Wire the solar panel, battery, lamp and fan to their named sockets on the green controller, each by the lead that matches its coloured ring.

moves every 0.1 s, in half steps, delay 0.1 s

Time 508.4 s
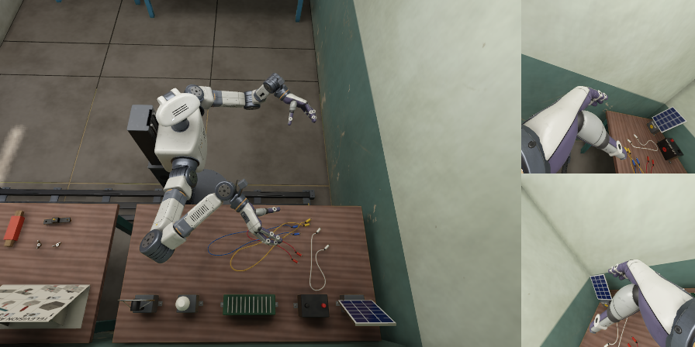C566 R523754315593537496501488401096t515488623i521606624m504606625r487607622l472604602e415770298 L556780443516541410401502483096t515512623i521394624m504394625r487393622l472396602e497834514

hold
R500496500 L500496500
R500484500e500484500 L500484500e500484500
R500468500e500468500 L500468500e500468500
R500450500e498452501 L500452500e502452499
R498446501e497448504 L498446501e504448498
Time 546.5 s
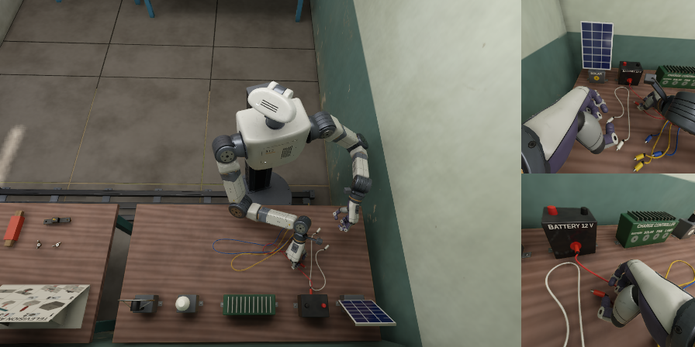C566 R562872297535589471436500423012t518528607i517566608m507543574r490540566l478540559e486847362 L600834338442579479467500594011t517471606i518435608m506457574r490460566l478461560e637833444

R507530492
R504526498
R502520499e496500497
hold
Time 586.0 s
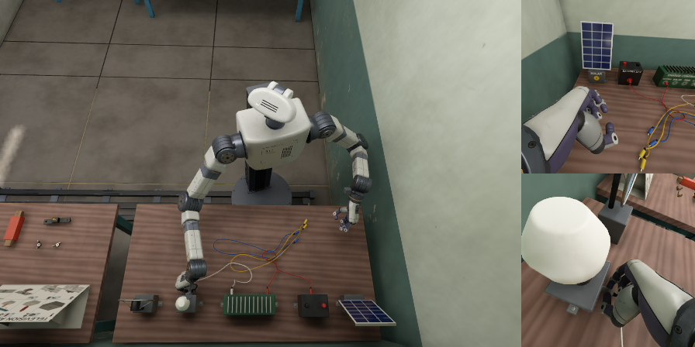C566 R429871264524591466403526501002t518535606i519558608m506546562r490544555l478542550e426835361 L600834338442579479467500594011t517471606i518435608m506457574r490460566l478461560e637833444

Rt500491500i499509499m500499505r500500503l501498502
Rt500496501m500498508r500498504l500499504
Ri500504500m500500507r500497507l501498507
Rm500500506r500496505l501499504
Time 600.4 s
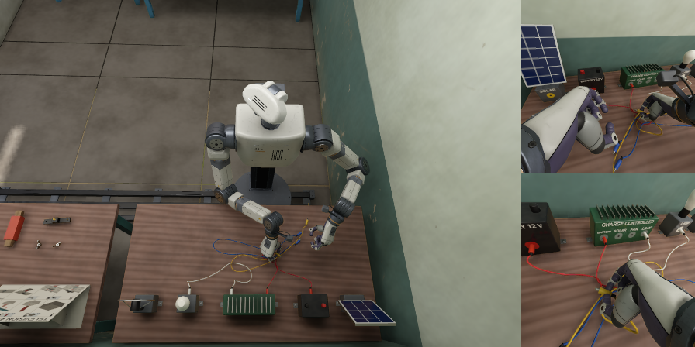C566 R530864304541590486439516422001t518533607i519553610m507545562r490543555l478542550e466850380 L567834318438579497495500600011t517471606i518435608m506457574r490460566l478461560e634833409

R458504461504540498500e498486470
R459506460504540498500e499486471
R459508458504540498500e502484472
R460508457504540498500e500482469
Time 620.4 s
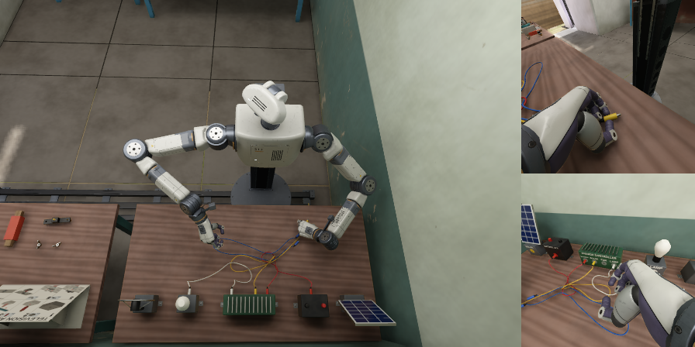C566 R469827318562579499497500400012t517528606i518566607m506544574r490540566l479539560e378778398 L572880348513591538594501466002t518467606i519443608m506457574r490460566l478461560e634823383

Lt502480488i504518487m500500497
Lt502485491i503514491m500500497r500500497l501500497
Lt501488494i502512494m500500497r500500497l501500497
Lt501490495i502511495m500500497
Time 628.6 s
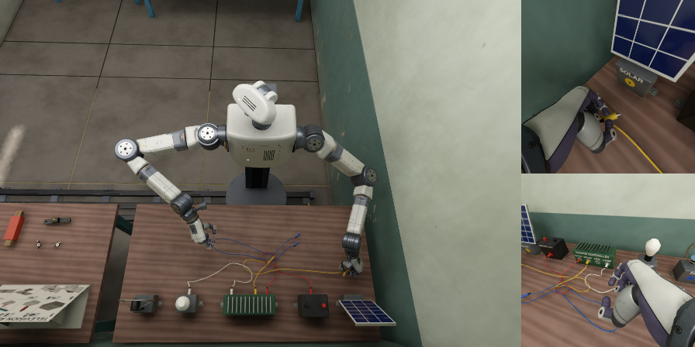C566 R460827318561579498497500400012t517528606i518566607m506544574r490540566l479539560e369778398 L614867285465590475412478543001t518465606i519445608m506455563r490458556l478458550e634816389

L513508469502460504500
L512510467501460502500e466514455
L510510468501460502500
L507512470501462502500
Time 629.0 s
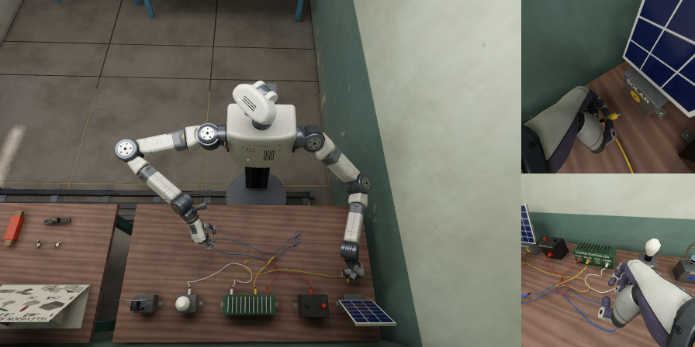C566 R460827318561579498497500400012t517528606i518566607m506544574r490540566l479539560e369778398 L617869278471590467405476517001t518465606i519445608m506455563r490458556l478458550e627820381

L502512474501466502500
L501508479500478500500
L501504488500486500500
hold
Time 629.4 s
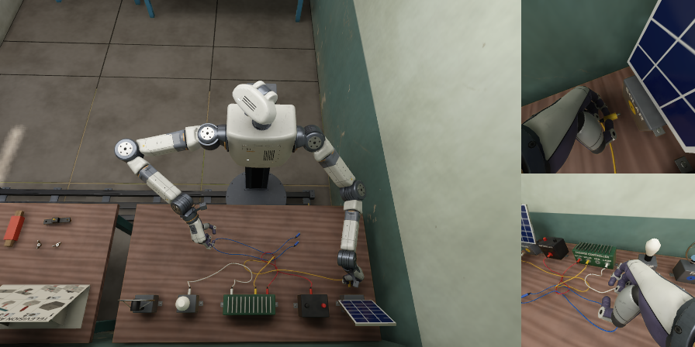C566 R459827318561579499497500400012t517528606i518566607m506544574r490540566l479539560e369778398 L618871273477589462403474498001t518465606i519445608m506455563r490458556l478458550e620822374

L502500499
hold
hold
hold
L502500495
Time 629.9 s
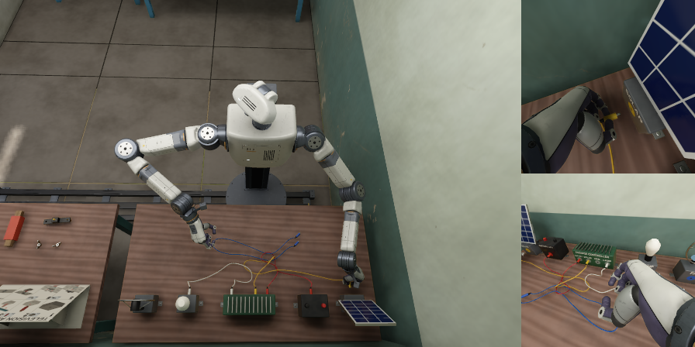C566 R460827318562579498497500400012t517528606i518566607m506544574r490540566l479539560e369778398 L618871273478589461403474496001t518465606i519445608m506455563r490458556l478458550e619822373

L503502487502500499500
L503502483503500501500
L502500481
L502500481
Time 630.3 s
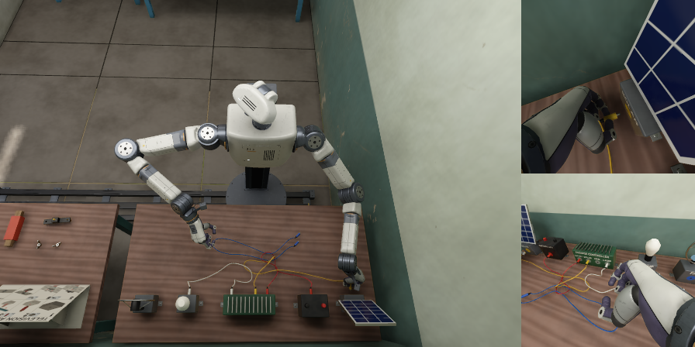C566 R460827318561579498497500400012t517528606i518566607m506544574r490540566l479539560e369778398 L619871270478590462404474496001t518465606i519445608m506455563r490458556l478458550e618822370

L500500482
L500500487
L500500491
L500500491
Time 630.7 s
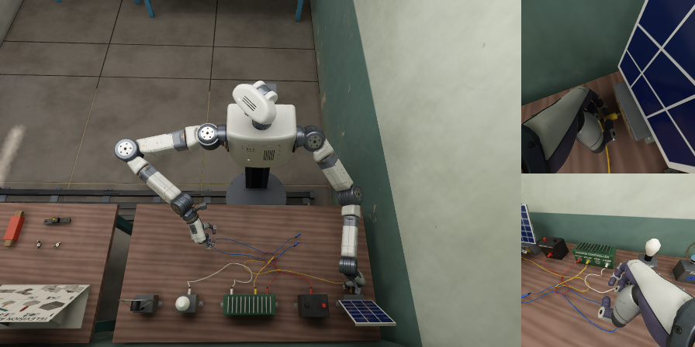C566 R460827318561579498497500400012t517528606i518566607m506544574r490540566l479539560e369778398 L619871267477590462404474496001t518465606i519445608m506455563r490458556l478458550e615821367

L500500491
L499498489
L499500485t502487493i502511494r500499500
L500500482t503485491i503513492
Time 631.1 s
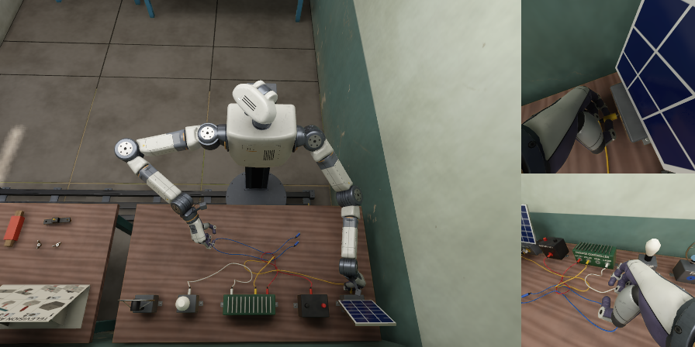C566 R460827318561579498497500400012t517528606i518566607m506544574r490540566l479539560e369778398 L619871266477590462404474496001t517465606i519444608m506455563r490458556l478458550e614821366

L500500482t503483489i503515490
Lt503481487i502518488
L500500491t504478486i504519487
Lt505477484i505521485
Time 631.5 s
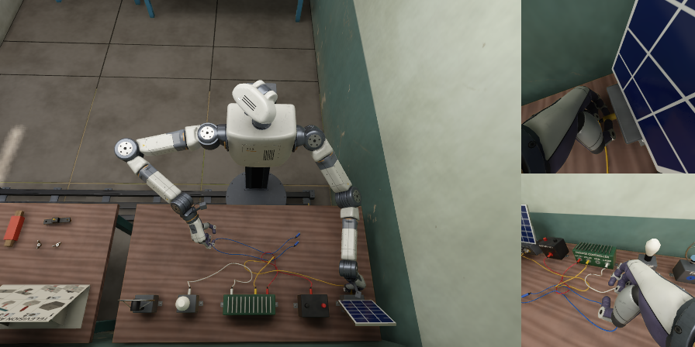C566 R459827318562579498497500400012t517528606i518566607m506544574r490540566l479539560e369778398 L619871264478590463404474495000t517465605i519444608m506455563r490457556l478458550e613820364

hold
hold
L500500491
L499500489
L499500494
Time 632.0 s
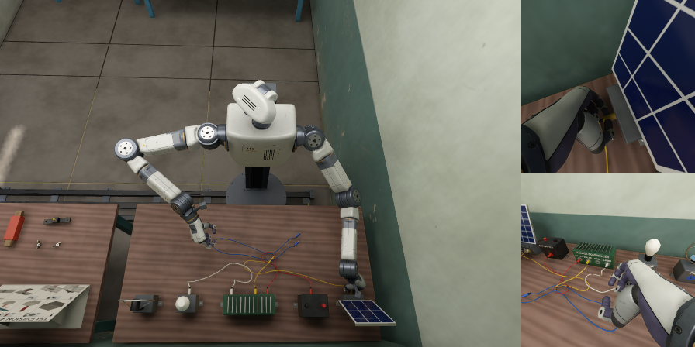C566 R459827318562579498497500400012t517528606i518566607m506544574r490540566l479539560e369778398 L618871264478590462404474495000t517464606i519444608m506455563r490457556l478458550e613820364

L499500498
L499500503
L500500504
L499500503
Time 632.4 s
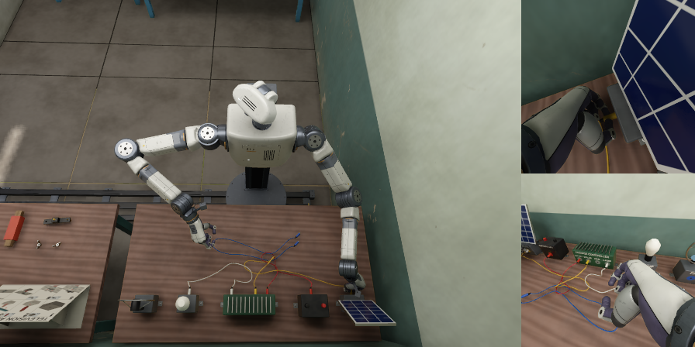C566 R460827318561579498497500400012t517528606i518566607m506544574r490540566l479539560e369778398 L618871265477590462404474496000t518464606i519444608m506455563r490457556l478458550e613821365

L499500498t503481487i504518487m500500499r500499499
Lt502485491i503515491m500500498r500499498l500499499
Lt501489494i502511494
L501500497t501490494i502510494r499500500
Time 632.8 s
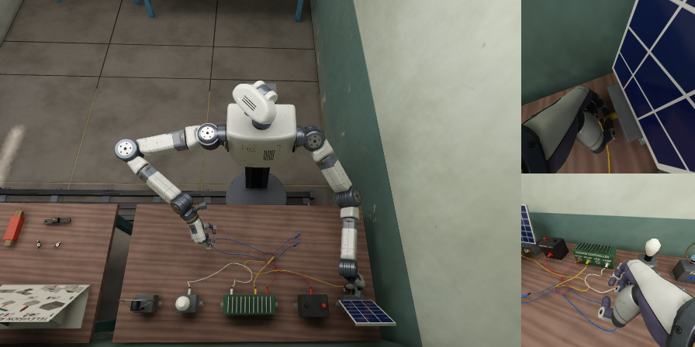C566 R460827318562579498497500400012t517528606i518566607m506544574r490540566l479539560e369778398 L618871265477590462404474496000t518464606i519444608m507455561r490456555l478457550e613821365

Lt502488493i502512493m500500501l500501501
Lt502486492i502514492r500500501
Lt502484491i502515490
Lt501492496i501508496
Lt500501500i499500500m500500499r500500499l500499499
Lt500503500i500498500
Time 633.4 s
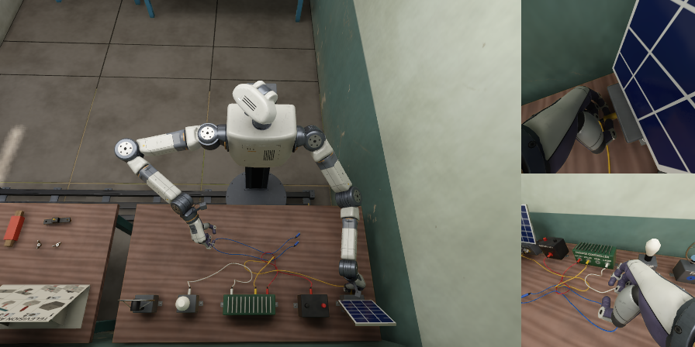C566 R460827318561579498497500400012t517528606i518566607m506544574r490540566l479539560e369778398 L618871265477590462404474495001t518465606i520444608m506455562r490456556l477458550e613821365

Lt500505501i499496500
Lt499508500i499490499m500501503r500502502l500500501
Lt499505500i498490499m500502507r500502506l501503505
Lt500502500i499495500m500501508r500502505l501502505
